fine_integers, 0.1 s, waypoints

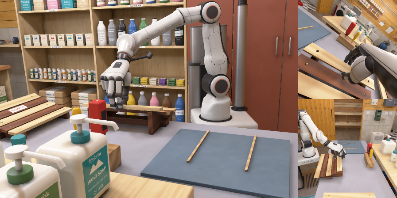R 339 -457 115, 14 -2 -99, 93 -35 13, 38, tips 22 36 177, 34 95 178, 9 96 177, -14 61 80, -31 59 72. Base. Camera 1628 -312 483, -96 -2 -26, -1 100 -4
33889,-45726,11525,24989,17359,1529,3804,2152,3613,17651,3365,9512,17833,915,9582,17743,-1421,6093,7960,-3103,5899,7210,0,0,0

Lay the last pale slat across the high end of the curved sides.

33830,-45670,11010,24997,17356,1491,2456,2438,6448,16882,3169,7931,17420,798,8355,17310,-1441,6132,7929,-3002,5808,7359,-3,-7,-1
